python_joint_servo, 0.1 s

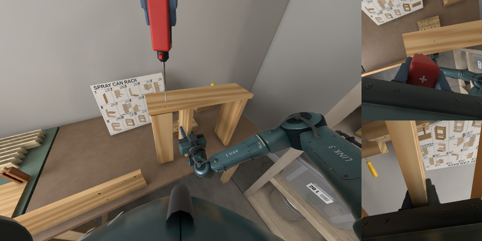R joints 77 22 -126 108 -32 -82 -57, 513 -18 157, 95 31 -2, -31 95 -1, 18. L joints 140 11 -99 65 -57 103 -130, 458 42 559, 23 0 -97, -9 -100 -2, 42. Torso joints 415. Base. Head 0 42. Camera 114 0 569, 74 0 -67, 0 -100 0
right.servo_j([1.343, 0.381, -2.195, 1.886, -0.562, -1.425, -1.004])
right.gripper.move(0.018)
left.servo_j([2.437, 0.195, -1.730, 1.135, -0.989, 1.804, -2.274])
left.gripper.move(0.042)
torso.move(0.415)
base.move(0.000, 0.000, 0.000)
head.move(-0.001, 0.735)

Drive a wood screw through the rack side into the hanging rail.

right.servo_j([1.348, 0.379, -2.199, 1.890, -0.563, -1.433, -1.025])
right.gripper.move(0.000)
left.servo_j([2.435, 0.214, -1.730, 1.175, -0.991, 1.790, -2.255])
left.gripper.move(0.032)
